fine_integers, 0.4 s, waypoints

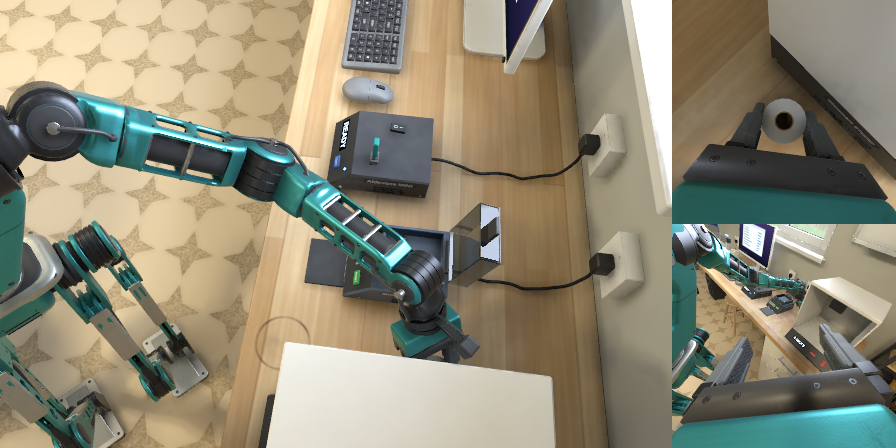R 341 -104 370, 5 95 -29, 91 8 41, 94. L 570 500 45, 49 -8 -87, -18 -98 -1, 54. Camera 632 230 954, -36 30 -88, 61 79 2
34058,-10445,37045,-11837,-17721,-13566,9400,57009,49958,4512,29853,-2732,7966,5435

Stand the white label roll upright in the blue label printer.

34054,-10447,37046,-11836,-17722,-13566,9400,55002,51452,12461,30784,4322,8300,4700
